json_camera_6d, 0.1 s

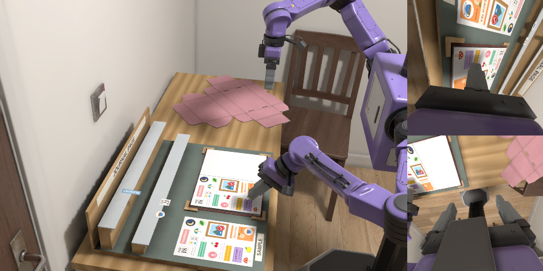R 221 -190 1450, -2 84 55, 18 -54 82, 94. L 146 171 1284, -61 60 52, -77 -59 -22, 0. Base. Camera 919, 2 -84 -55
{"right": {"position": [0.221, -0.190, 1.450], "rotation": [-0.984, -0.113, 0.139, 0.179, -0.538, 0.824], "gripper": 0.094}, "left": {"position": [0.146, 0.171, 1.284], "rotation": [-0.174, 0.536, -0.826, -0.775, -0.592, -0.221], "gripper": 0.000}, "base": [0.000, 0.000, 0.000]}

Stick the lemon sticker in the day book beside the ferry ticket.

{"right": {"position": [0.221, -0.190, 1.450], "rotation": [-0.984, -0.114, 0.139, 0.179, -0.537, 0.824], "gripper": 0.094}, "left": {"position": [0.165, 0.173, 1.302], "rotation": [-0.174, 0.536, -0.826, -0.798, -0.568, -0.201], "gripper": 0.000}, "base": [0.000, 0.000, 0.000]}
